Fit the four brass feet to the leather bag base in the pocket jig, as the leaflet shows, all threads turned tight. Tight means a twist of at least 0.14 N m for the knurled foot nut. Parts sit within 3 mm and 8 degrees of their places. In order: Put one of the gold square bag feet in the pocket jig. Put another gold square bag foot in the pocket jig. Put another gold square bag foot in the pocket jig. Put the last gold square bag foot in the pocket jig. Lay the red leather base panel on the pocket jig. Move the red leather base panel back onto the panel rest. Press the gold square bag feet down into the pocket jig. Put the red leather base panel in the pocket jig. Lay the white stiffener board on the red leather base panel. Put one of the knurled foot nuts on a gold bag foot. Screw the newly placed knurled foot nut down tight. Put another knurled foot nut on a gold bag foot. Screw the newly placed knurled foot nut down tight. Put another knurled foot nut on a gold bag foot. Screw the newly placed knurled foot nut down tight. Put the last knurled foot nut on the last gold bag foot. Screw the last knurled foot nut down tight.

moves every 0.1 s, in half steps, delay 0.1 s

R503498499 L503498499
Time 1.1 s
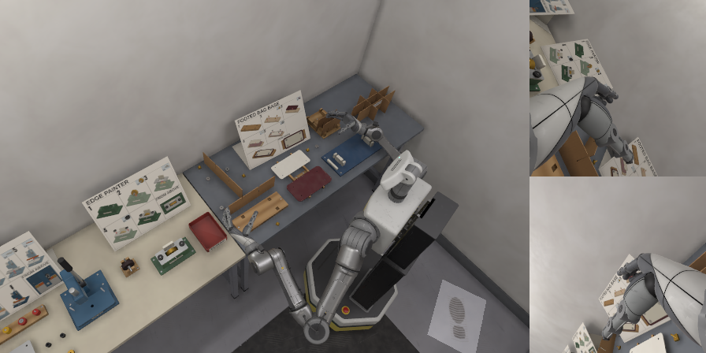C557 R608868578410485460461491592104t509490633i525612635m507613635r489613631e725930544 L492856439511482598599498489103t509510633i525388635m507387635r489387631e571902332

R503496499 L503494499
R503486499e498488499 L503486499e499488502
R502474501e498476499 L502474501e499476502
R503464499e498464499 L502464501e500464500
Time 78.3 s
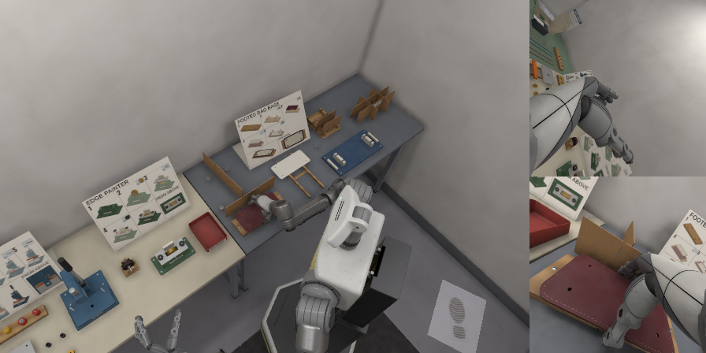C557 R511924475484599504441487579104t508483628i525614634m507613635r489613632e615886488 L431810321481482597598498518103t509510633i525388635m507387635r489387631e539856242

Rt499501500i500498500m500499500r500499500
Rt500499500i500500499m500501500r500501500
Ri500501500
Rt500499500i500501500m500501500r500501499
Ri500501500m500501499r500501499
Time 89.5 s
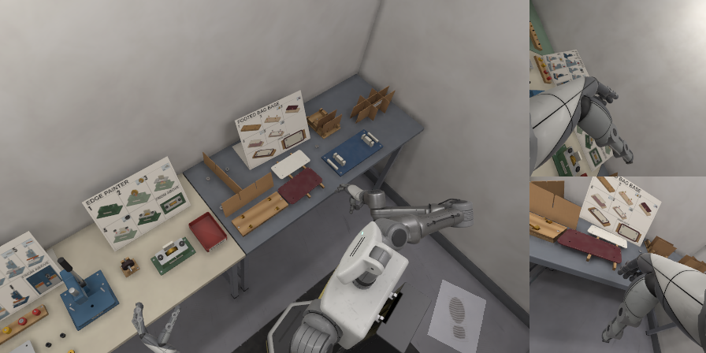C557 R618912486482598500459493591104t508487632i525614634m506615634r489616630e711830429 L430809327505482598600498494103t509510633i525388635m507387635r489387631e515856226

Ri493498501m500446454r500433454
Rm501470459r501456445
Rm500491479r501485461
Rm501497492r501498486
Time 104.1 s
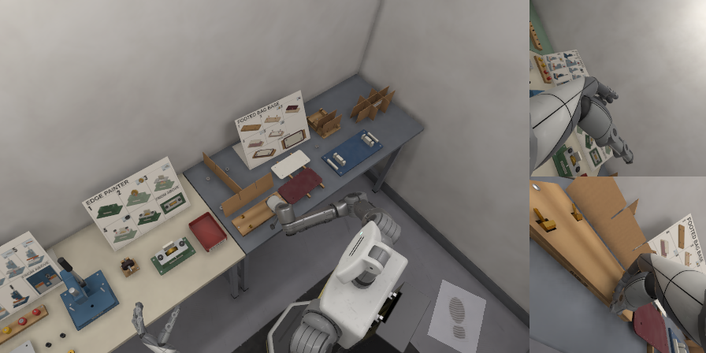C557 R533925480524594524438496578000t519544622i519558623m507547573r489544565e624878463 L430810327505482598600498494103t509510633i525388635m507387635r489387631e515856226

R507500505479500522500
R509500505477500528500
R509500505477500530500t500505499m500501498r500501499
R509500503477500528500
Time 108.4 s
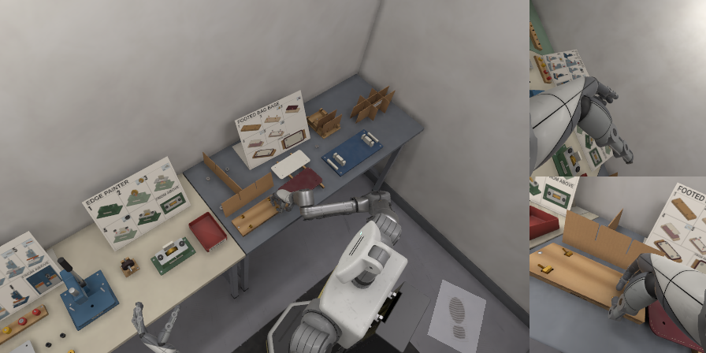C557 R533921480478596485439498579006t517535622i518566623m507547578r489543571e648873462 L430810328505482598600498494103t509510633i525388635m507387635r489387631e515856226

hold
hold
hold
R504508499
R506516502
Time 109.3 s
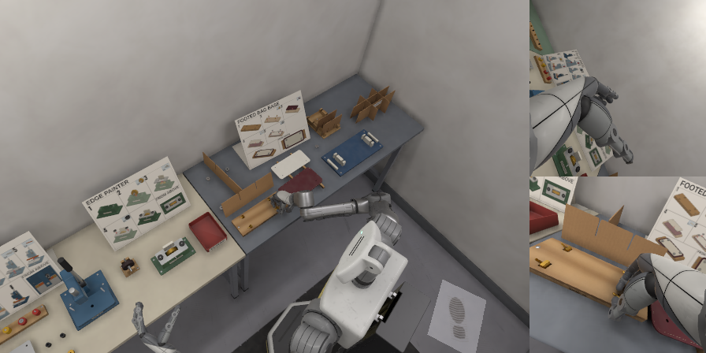C557 R533925480478596485439498579006t517535622i518566623m507547580r489543571e649874461 L430810328505483598600498494103t509510633i525388635m507387635r489387631e515856226

R502504501
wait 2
Ri500500501
Rt500501501i500499501
Rt500504501i500496501
R503500499i501495500
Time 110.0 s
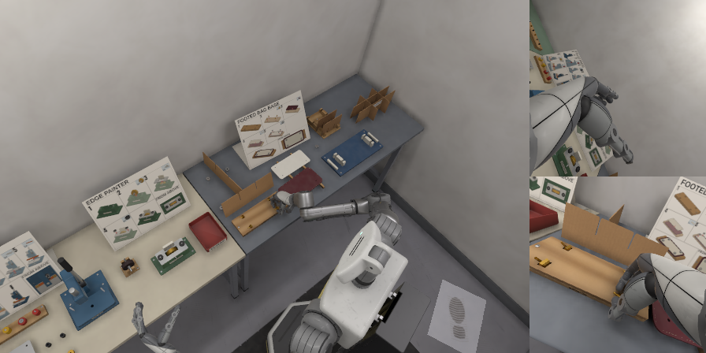C557 R533926480478596485439498579005t517535622i519566624m507547580r489543571e649874460 L430810327505482598600498494103t509510633i525388635m507387635r489387631e515856226

Rt501505500i501495500
Rt501506500i501495500
Ri500495500
Rt501505500i500495500
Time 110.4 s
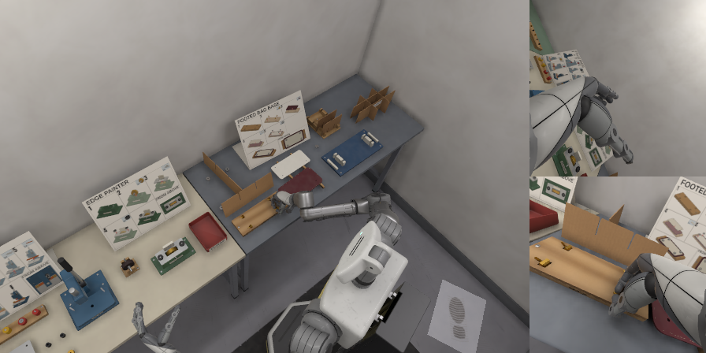C557 R533926480478596485439498579000t518540622i520560624m507547580r489543571e649874460 L430810327505482598600498494103t509510633i525388635m507387635r489387631e515856226

Rt500502499i500498499
Rt500504498i500497498m500500498r500500497
Rt500504498m500500496
Rt500505498i501496498r500500497
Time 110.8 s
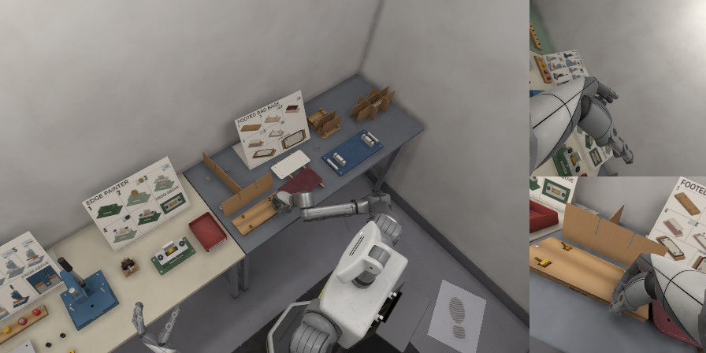C557 R533926480478596485439498579000t518543622i519557624m507547580r489543571e649874460 L430810327505482598600498494103t509510633i525388635m507387635r489387631e515856226

Rt500505498m500500497r500500497
Rt500505498m500500497r500500497
Rt500505498m500500497r500500497
Rt500505498m500500497r500501497
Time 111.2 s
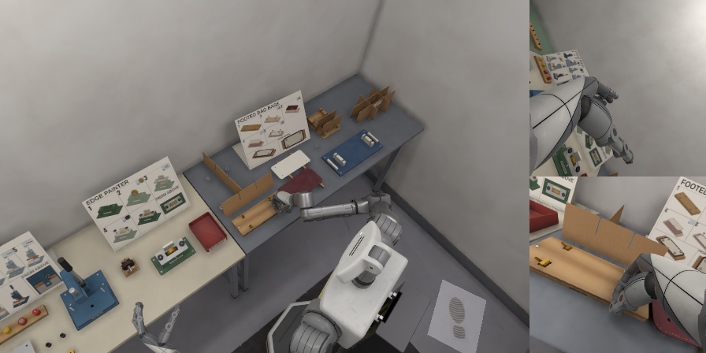C557 R533926480478596485439498579000t519544622i520557623m507547575r489544567e649874460 L430810327505482598600498494103t509510633i525388635m507387635r489387631e515856226

Rt500505498m500500497r500501497
R502498501
R502496501t500505498m500501498r500501498
R502494501t500503499i500497499r500501499
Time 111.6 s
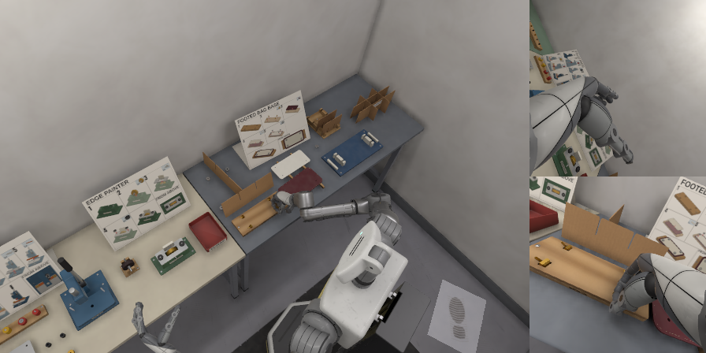C557 R533926480478596485439498579000t519544622i520557623m507547571r489544563e649874460 L430810327505482598600498494103t509510633i525388635m507387635r489387631e515856226

R502492501t500503499i500498499m500500501r500500501
Rt500503499m500499502r500500502
Rt500503499m500499503r500500502
Rt500503499r500500502
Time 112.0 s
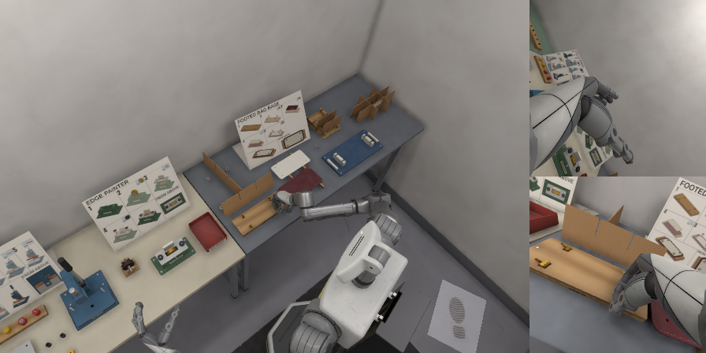C557 R533925480478596485439498579000t518543622i519557623m507548571r489545563e649874461 L430810328505482598600498494103t509510633i525388635m507387635r489387631e515856226

hold
hold
hold
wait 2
R504500501492500512500
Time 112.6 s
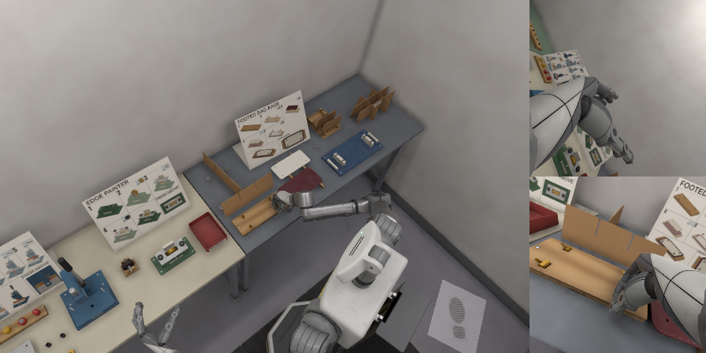C557 R533925480478596485439498579000t518544622i519557623m507547573r489545565e649874461 L430810328505482598600498494103t509510633i525388635m507387635r489387631e515856226

R506498502481500523500
R508500503476500527500
R507500505477500528500
R509500505477500528500t500504498
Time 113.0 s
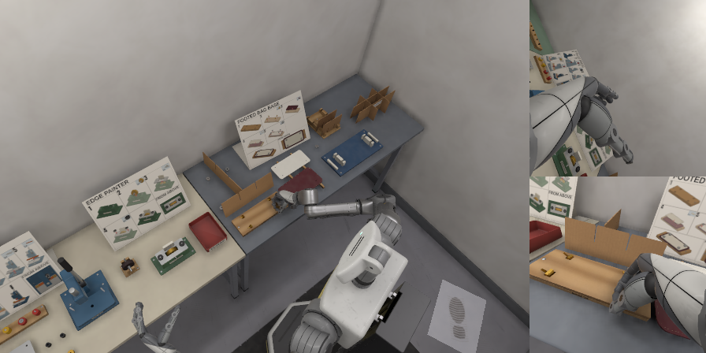C557 R533924480464589473439499579000t518544622i519557623m507547573r489545565e654874459 L430809327505482598600498494103t509510633i525388635m507387635r489387631e515856225

R509500503477500530500t500504498i501497499r500500499
R507502505477500530500t500505498i501496498m500501499
R507502505478500526500t500505498m500501498r500500498
R505500504486500516500t499505498r500501498
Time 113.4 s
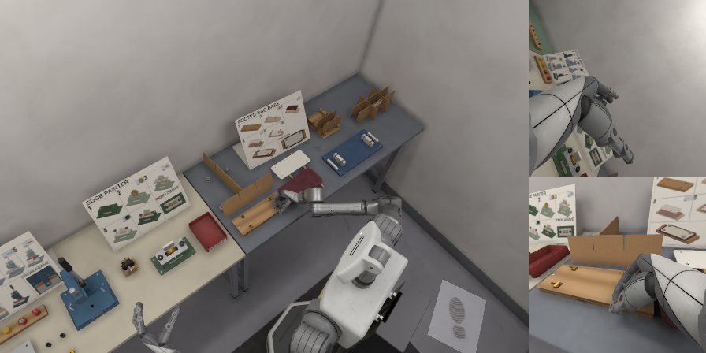C557 R534924480446574460439498579000t519544622i520557623m507548572r489545564e660873456 L430809327505483598600498494103t509510633i525388635m507387635r489387631e515856226

Rt499504499i500497499m500500498
Rt500503499i500498500m499500500
Rt499503499m500500501r500499501
Rt499503498i500498499m500500502r500499502
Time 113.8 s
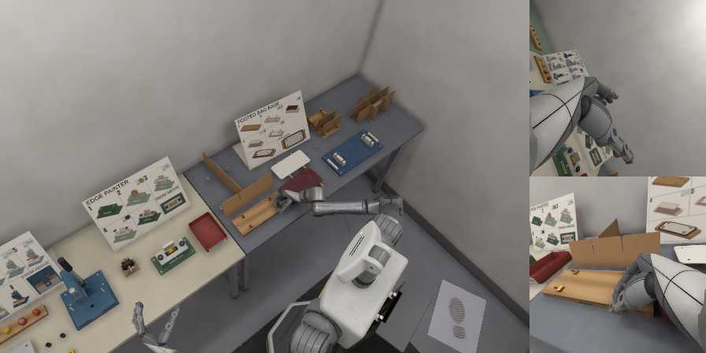C557 R534924481442570457439499579000t518543623i520557624m507548571r489546563e661872456 L430810328505483598600498494103t509510633i525388635m507387635r489387631e515856226

Rt499503498
hold
Rt499504498m500500501r500500501
Rt499504499
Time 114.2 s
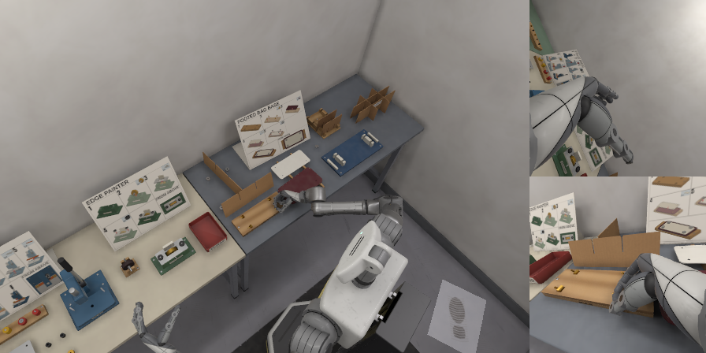C557 R534924480443570457439499579000t518543622i519557623m507548572r489545564e661872456 L430809328505483598600498494103t509510633i525388635m507387635r489387631e515856226

hold
Rt499504498
Rt499502499
Rt500501500i500499500
